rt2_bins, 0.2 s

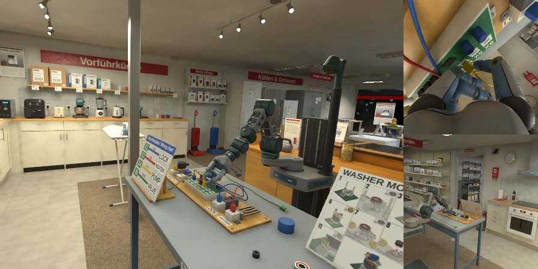R 742 62 76, 78 4 -63, 63 3 78, 0, tips 0 21 129, 21 0 157, 0 -19 96, -20 0 157. Base. Camera 1295 1003 467, -47 -87 -15, -88 47 5

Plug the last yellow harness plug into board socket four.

0 129 126 128 128 128 128 255 128 128 128 128 128 128 128 128 128 127 128 128 128 128 128
